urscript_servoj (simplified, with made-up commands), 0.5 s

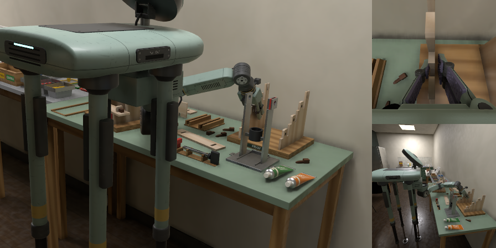R joints -48 86 71 117 122 91 -62, 805 -60 107, 65 -1 -76, 0 -100 1, 18. Torso joints 620. Base. Camera -752 -865 594, 76 58 -31, 62 -78 6
servoj([-0.8419, 1.5014, 1.2353, 2.0407, 2.1252, 1.5899, -1.0875])
rq_move(217)
set_torso([0.620])
set_base([0.000, 0.000, 0.0000])

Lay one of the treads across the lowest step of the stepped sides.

servoj([-0.8590, 1.5622, 1.1299, 2.1146, 2.0156, 1.6838, -1.1293])
set_base([0.000, 0.000, 0.0001])
